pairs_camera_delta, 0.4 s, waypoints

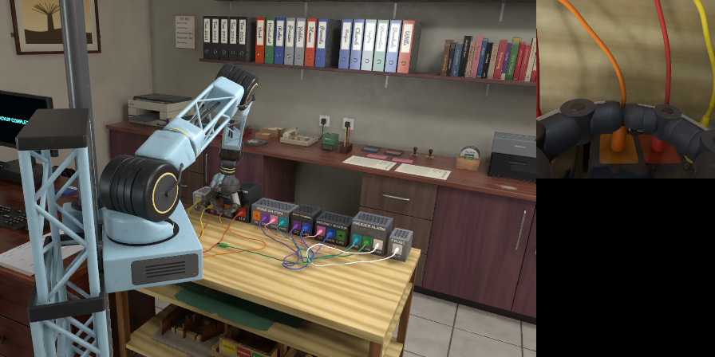R -192 140 1885, -15 93 34, -91 -26 33, 0, tips 0 -13 159, 30 103 173, 0 7 161, -30 99 174. Base. Camera 1565, 4 -95 -31

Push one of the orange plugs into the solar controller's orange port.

position x=+0 y=-3 z=-2 rotation rx=-0.1 ry=-0.4 rz=-0.1 grip=+17 thumb thumb_x=+0 thumb_y=-8 thumb_z=+0 index index_x=+0 index_y=+22 index_z=-16 middle middle_x=+0 middle_y=+12 middle_z=-1 ring ring_x=+0 ring_y=+26 ring_z=-17 | base forward=+0 left=+0 turn_left=+0.0
